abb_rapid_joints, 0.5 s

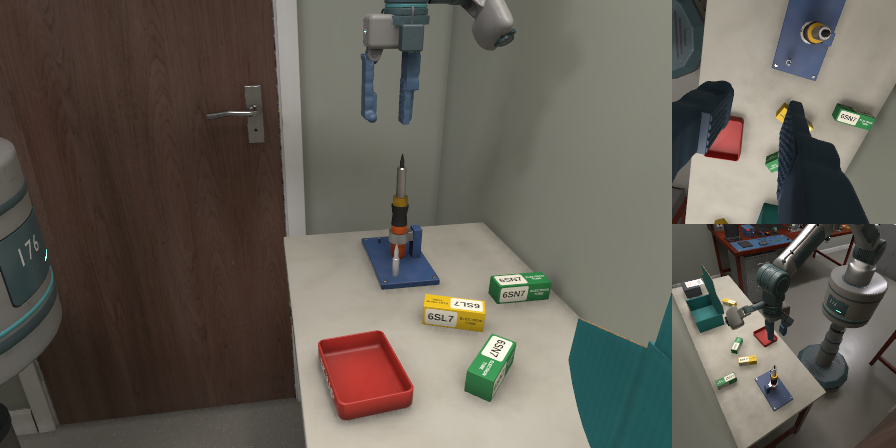R joints -5 50 69 0 61 102, 713 63 310, -1 -1 -100, 99 -11 -1, 41. Torso joints 356. Camera 422 -656 478, 22 88 -42, 97 -25 -1
MoveAbsJ [-5.4,50.3,69.1,-0.4,60.9,102.0], vmax, fine, tool0;
g_MoveTo 40.5;
Set_torso [355.6];

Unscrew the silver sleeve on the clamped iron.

MoveAbsJ [-9.5,64.5,50.7,-0.3,64.9,145.7], vmax, fine, tool0;
